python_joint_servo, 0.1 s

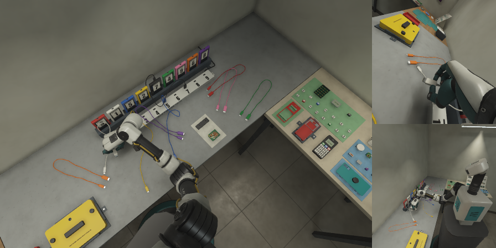R joints 19 21 98 62 -87 -52, 496 -212 83, 10 16 -98, 44 87 19, 5, tips 19 32 107, 18 60 108, 7 45 63, -10 42 56, -22 41 51. Torso joints 423. Base. Camera 49 -180 1143, 22 -31 -93, -81 -59 1
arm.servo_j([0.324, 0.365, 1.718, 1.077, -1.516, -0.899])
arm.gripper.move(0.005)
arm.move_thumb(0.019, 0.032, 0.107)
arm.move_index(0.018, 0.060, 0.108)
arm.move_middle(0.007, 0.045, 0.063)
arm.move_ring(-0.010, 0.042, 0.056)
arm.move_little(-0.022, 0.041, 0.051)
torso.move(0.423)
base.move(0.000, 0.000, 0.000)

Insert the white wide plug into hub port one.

arm.servo_j([0.324, 0.367, 1.717, 1.078, -1.515, -0.900])
arm.gripper.move(0.000)
arm.move_thumb(0.019, 0.035, 0.105)
arm.move_index(0.019, 0.055, 0.106)
arm.move_ring(-0.010, 0.043, 0.056)
arm.move_little(-0.021, 0.040, 0.052)
